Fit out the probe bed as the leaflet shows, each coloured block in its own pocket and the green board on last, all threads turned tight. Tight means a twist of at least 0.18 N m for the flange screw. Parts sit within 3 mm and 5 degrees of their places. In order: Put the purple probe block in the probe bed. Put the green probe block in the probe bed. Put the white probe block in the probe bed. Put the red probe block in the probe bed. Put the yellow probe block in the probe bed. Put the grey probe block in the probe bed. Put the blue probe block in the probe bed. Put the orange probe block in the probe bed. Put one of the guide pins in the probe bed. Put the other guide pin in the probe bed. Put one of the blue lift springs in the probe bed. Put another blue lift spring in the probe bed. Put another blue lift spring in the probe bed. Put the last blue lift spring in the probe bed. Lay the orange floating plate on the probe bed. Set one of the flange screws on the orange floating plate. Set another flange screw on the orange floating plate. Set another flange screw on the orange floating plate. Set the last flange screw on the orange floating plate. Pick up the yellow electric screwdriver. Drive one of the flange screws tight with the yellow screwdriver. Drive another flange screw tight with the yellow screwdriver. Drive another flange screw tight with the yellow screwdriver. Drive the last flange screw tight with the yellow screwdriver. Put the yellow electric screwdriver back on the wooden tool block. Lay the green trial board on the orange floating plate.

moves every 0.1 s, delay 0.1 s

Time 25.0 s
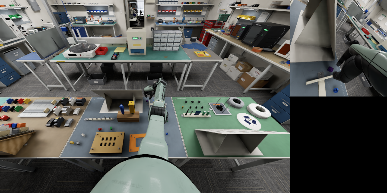C544 R509678427500600500421500561011t520534648i521577650m508552590r487549580e520612329 E500545

R500503500
Ri499504501r500500501
R500500500
Rt500501500
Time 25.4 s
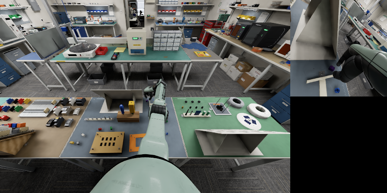C544 R509679427500600500420500560011t520534649i521577650m508552589r487548580e520611330 E500545

Rt500501500
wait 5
R499500500
hold
hold
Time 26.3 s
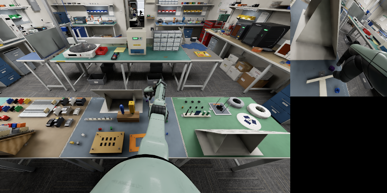C544 R509680427500600500420500560010t520535649i521577650m508552589r487549580e520611330 E500545

hold
R497502497
R493506495500499500500
R492509495
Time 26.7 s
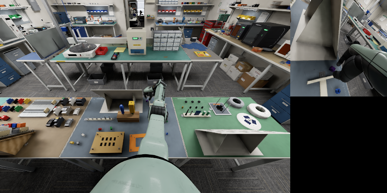C544 R507681426500600500420500559010t520535649i521577650m508552589r487549580e519614328 E500545

R494509497500499500500
R497509498
R499507499
hold
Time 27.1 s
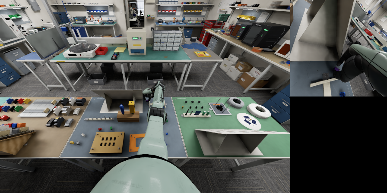C544 R506685425500600500419500559010t520535649i521577650m508552589r487549580e519615328 E500545

R500501500
hold
hold
R500500500500499500500t500501500i500499500
Rt500505500i501496500
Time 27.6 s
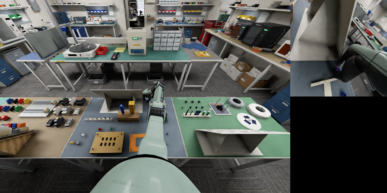C544 R506685425500600500419500558010t520536649i521577650m508552589r487549580e519614328 E500545

R501500500
Rt499504500i500496500
R500500500t500504500i500496500
R500500500t500504500i500496500
